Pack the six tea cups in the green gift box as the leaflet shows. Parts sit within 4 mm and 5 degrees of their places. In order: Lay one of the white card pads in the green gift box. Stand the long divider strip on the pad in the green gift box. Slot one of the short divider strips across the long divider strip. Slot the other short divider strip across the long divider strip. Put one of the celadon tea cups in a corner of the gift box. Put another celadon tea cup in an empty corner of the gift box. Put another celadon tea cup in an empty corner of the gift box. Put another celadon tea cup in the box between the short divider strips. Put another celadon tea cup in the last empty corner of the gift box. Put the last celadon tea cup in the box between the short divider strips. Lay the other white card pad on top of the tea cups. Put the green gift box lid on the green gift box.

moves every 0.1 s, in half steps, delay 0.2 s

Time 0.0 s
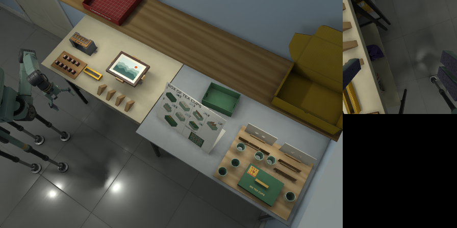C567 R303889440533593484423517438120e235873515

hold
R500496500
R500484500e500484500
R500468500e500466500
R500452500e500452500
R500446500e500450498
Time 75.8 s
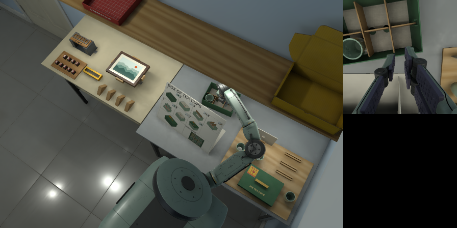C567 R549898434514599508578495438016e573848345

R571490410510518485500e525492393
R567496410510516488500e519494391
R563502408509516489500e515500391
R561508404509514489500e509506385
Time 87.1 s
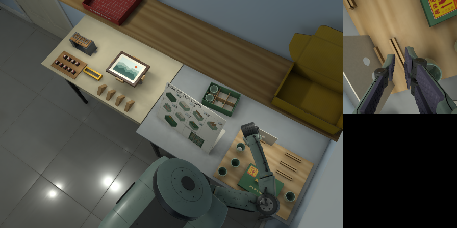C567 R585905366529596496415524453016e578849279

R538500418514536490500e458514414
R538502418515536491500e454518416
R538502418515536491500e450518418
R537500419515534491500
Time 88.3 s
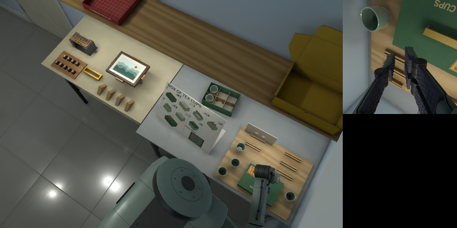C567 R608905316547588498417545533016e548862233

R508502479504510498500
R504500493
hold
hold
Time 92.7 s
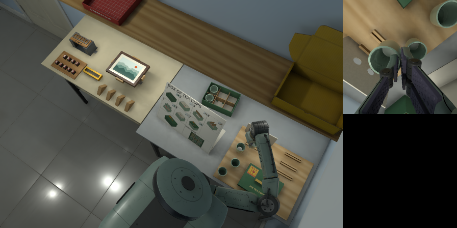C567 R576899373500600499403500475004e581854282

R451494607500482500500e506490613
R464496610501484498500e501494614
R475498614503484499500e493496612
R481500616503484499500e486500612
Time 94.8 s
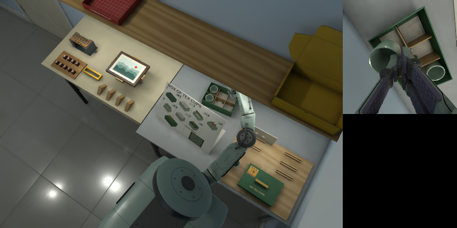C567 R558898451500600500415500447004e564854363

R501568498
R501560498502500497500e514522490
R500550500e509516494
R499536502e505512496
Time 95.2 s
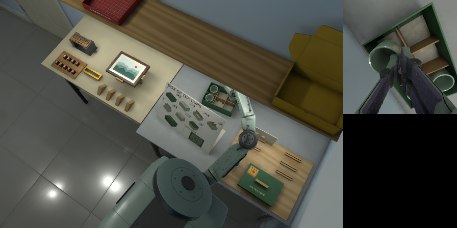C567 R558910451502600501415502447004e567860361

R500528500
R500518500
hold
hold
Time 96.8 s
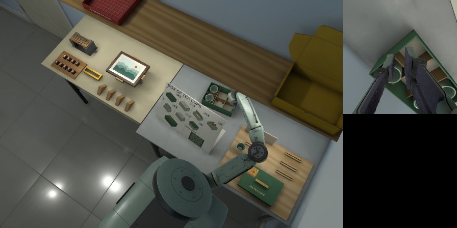C567 R563907434507599507405509470016e577854341

R513496394507540500500e525514393
R505494394509540501500e520520394
R500496396509540501500e509508392
R490494396509540501500e497494396
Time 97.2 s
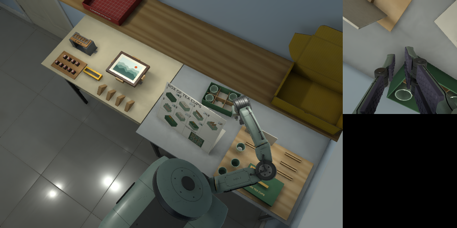C567 R567905412511599511401511498016e583852318

R480496397508540503500e490492396
R473498405508538503500e485492400
R470500412508536503500
R471502430508530503500
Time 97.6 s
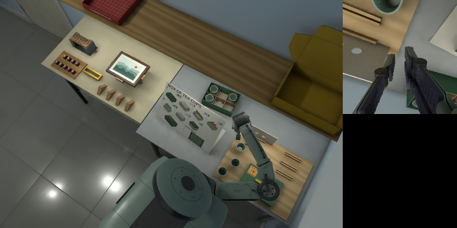C567 R565904391514598515404510527016e583852296

R479504451505520503500
R488506474502512501500
hold
hold
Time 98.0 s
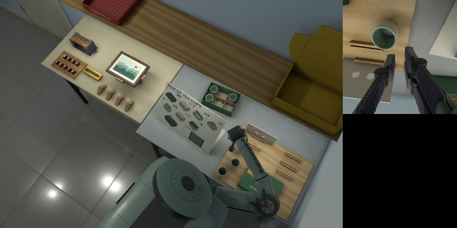C567 R559905376516597518412506546016e580852280

hold
R507518497492498509500
R510536495483500515500
R513548494478500519500e514518523
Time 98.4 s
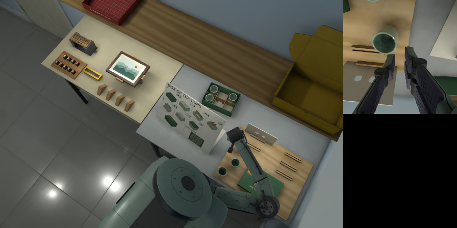C567 R559905375517597517413507548016e580852280

R511548493481500519500e511518524
R509546496485500516500e512522519
R506544499489500510500
R502528501495500504500
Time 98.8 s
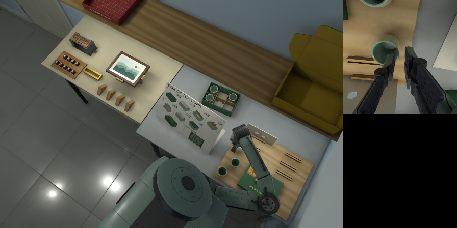C567 R561913374505600505412502548016e582856284

hold
R500500500500500500500
R500500500500500500484
R500500500
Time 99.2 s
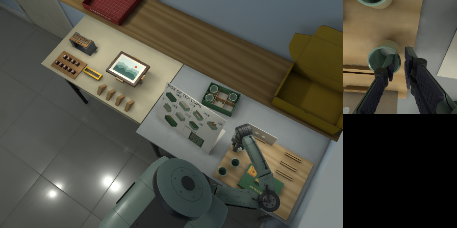C567 R562919374500600500412500548016e583859286

hold
hold
hold
hold
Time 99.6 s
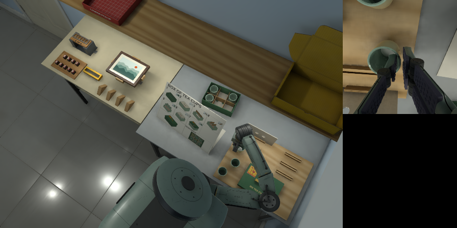C567 R562919374500600500412500548006e583859286

hold
hold
R500498500
R500482500
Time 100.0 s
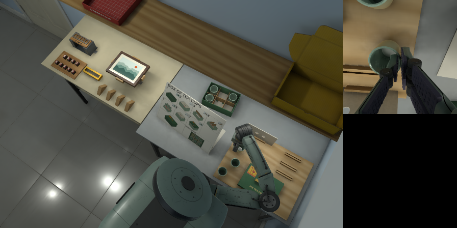C567 R562919374500600500412500548004e583859286

R500464504500498500500
R502450530500490500500
R505446560500478500500
R503450585501470498500e505476589
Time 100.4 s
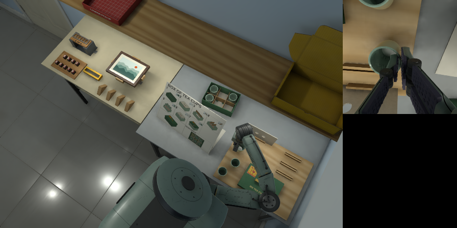C567 R562916374500600500412500547004e583858286

R500454597501468498500e502474598
R496462604501466498500
R491468603501466498500
R482474607501464498500
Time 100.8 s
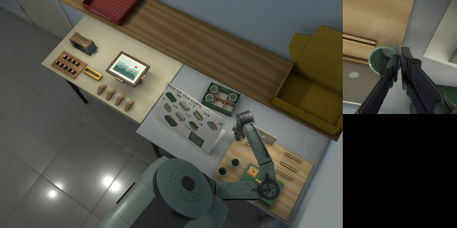C567 R563905389500600500405500530004e584853302

R476478605501464498500
R469484606501462498500e475498607
R466488606501462498500e467496605
R464492602501464498500e462500601
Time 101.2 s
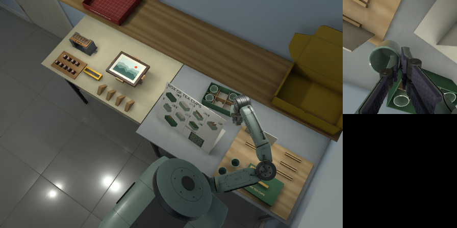C567 R559900410500600500400500506004e582853324

R462494601502464501500e457506601
R459498602502462501500e451510597
R461502603502462501500e443512597
R466504599501464498500e438512591
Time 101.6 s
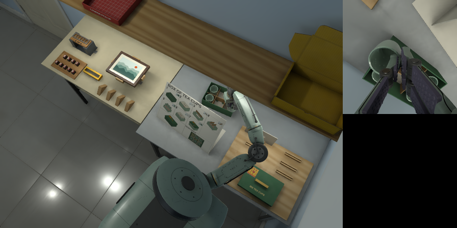C567 R552897432500600499402500480004e574853346

R474504593501466498500e435512584
R482504574503474499500e445510565
R490504553503480499500e459506543
R497504527
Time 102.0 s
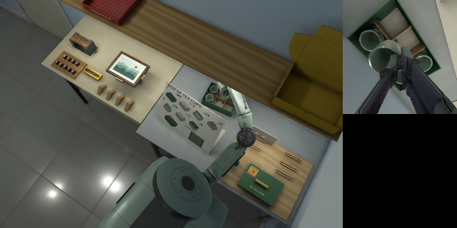C567 R545898452500600499411499455004e562855365

hold
hold
hold
R500524500
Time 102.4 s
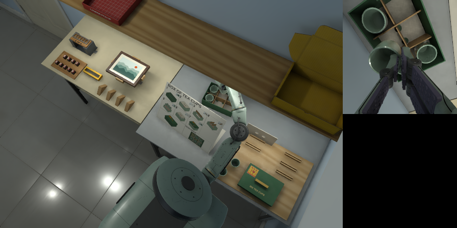C567 R543898459500600500415500447004e556856371

R500548500501500498500
R502568501
R500568500501500498500
R500560500501500498500e513524494
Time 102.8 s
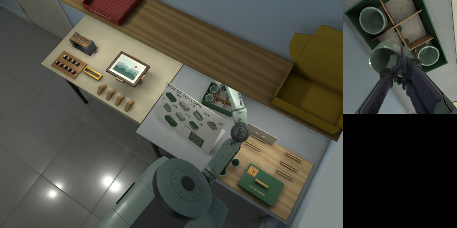C567 R543903459500600500415501448004e557859371

R500548500501500498500e509518496
R500536500501500498500e507512497
R500530500
R500516500
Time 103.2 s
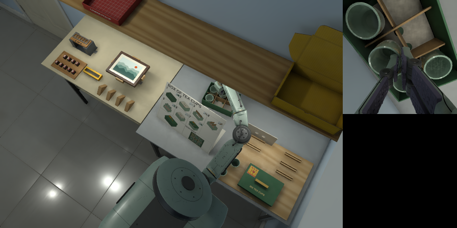C567 R544915459502600501415502448004e560864370

hold
hold
R500500500500500500510
R500500500500500500504
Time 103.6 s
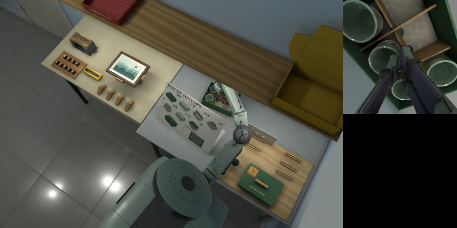C567 R544919459502600501415502448004e561866370

R500482500500500500510
R500450500
R507434478497506501500
R519446441489518502500e522468465
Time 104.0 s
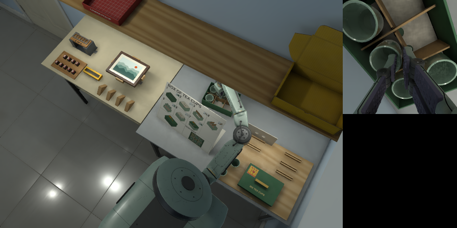C567 R544917459502600501415502448013e561866370

R530470412483530504500e539476449
R533482403483536504500e547482437
R531488403486538503500e547486433
R529490405488540500500
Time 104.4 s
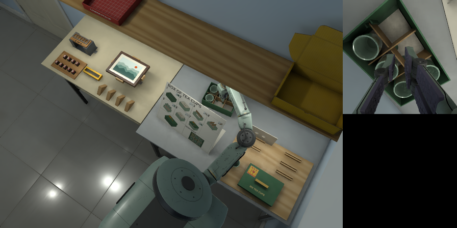C567 R547908447500600494408498460016e564860364

R526492410492540497500
R527494413495540497500
R526496415498540496500e535484418
R526496415499540497500e531480413
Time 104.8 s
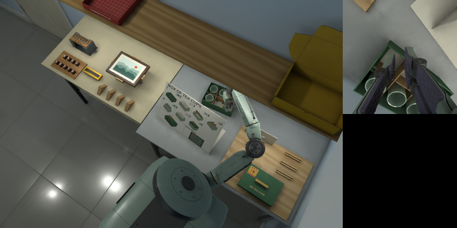C567 R553905428498599489401497486016e574857350

R522494417502540497500
R519494422502540497500
R519496422502540497500
R518498424502540497500
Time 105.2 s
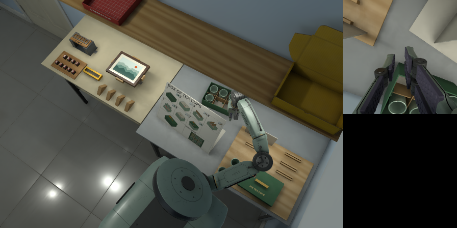C567 R558904411498600491401500514016e580854332

R517498425503540495500e505482413
R514498426505540496500e501482413
R509496425504538498500e497484411
R506498428504538498500
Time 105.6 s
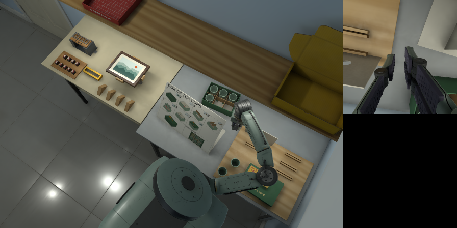C567 R561904396499600494409502542016e583851314

R500500429504538498500
R492502431503540499500
R486502429503540499500e488502426
R478502434503538499500e492518434
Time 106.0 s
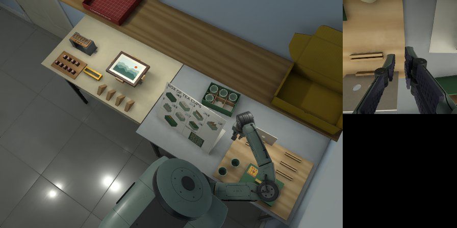C567 R562904381500600498424502565016e582849297

R474504436503538499500e489518439
R475504435500540500500e482506434
R482504434500540500500e473494431
R490502437500536500500
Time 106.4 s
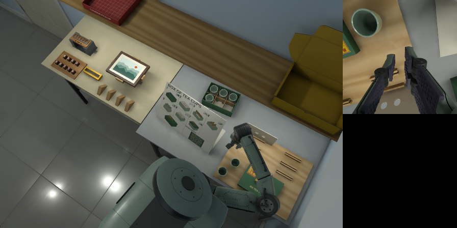C567 R557904367501600500445500583016e580851282

R495502447499530502500
R499502457499524502500
R502500475499516502500
hold
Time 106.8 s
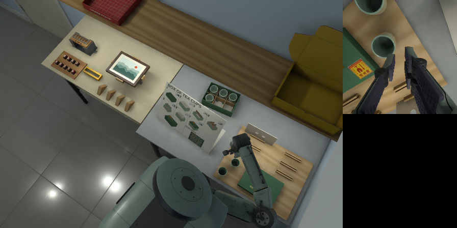C567 R555905355500600500467500594016e574850268

hold
hold
R500524500
R498546499
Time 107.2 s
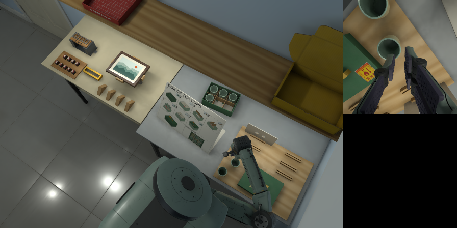C567 R555905353500600500471500596016e572850264

R498556499
R500548500e506514499
R500542500e503508499
R500534500e503508499
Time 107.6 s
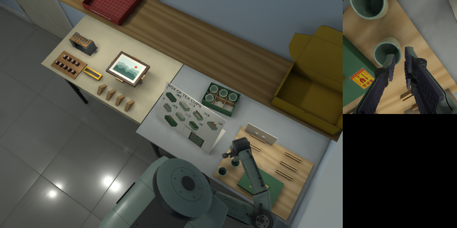C567 R555913353500600500471500596016e573853265

R500520500e503510499
hold
hold
R500500500500500500484
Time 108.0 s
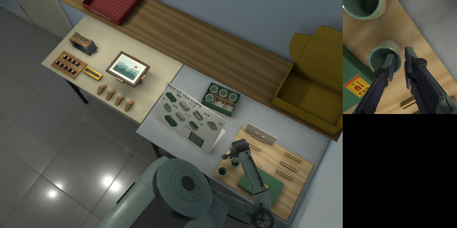C567 R555919353500600500471500596016e574855265

hold
hold
hold
hold
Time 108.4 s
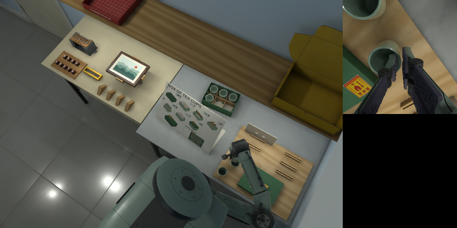C567 R555919353500600500471500596005e574855265

hold
R500498500
R500484500
R501466506500498500500
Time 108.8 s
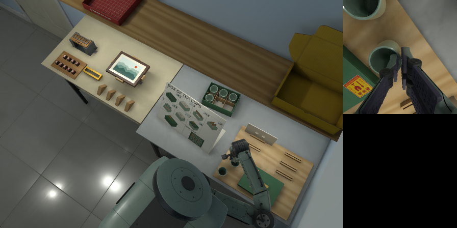C567 R555919353500600499471500596004e574855265

R505452534496490507500
R508450566489480514500
R512456593488474516500
R516460605490472515500e536488627
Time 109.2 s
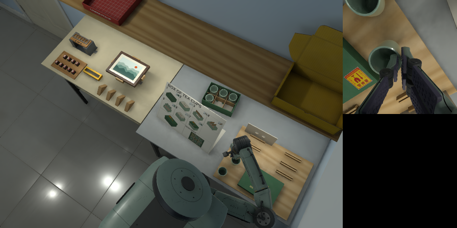C567 R556912357497600498467501594004e575854267

R520462607495474511500e526490620
R524462608501474506500e515492611
R528460605506476499500e506492603
R529458604508478495500e498490596
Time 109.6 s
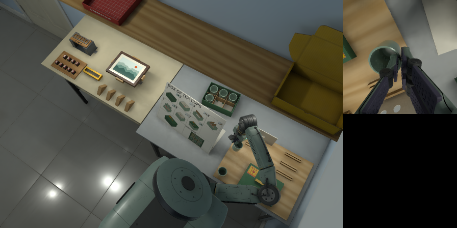C567 R559903378488599490449503586004e582851293

R521460608509480494500e492488595
R509470612510482492500e486488597
R494484614511484490500e481492597
R480496613509486489500e477496597
